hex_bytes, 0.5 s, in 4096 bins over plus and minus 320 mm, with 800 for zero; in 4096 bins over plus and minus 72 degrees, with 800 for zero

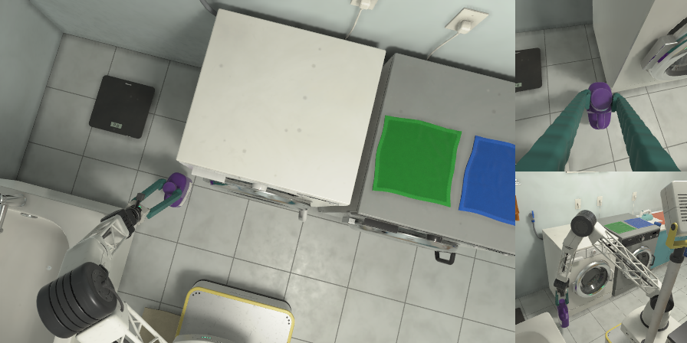R -382 1768 97, 22 91 35, 84 0 -54, 55. Camera 2171, 1 99 10, 100 -1 0

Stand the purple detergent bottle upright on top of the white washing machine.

96F7FC4A6800800800C10
